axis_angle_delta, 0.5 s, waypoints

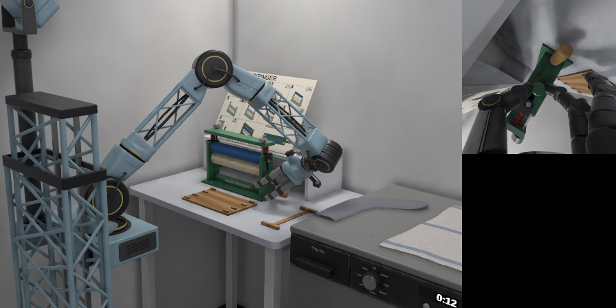R 696 -151 105, 17 88 -44, -88 -7 -47, 17, tips 0 -22 174, 30 95 176, 0 18 177, -30 95 177. Camera -938 -1503 754, 69 67 -26, 70 -72 0

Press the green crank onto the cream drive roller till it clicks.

position: 0.0 1.1 0.1; gripper: 0.2; thumb: 0.0 2.5 -1.2; index: 0.0 0.0 0.0; middle: 0.0 -4.3 -2.6; ring: 0.0 0.0 0.0
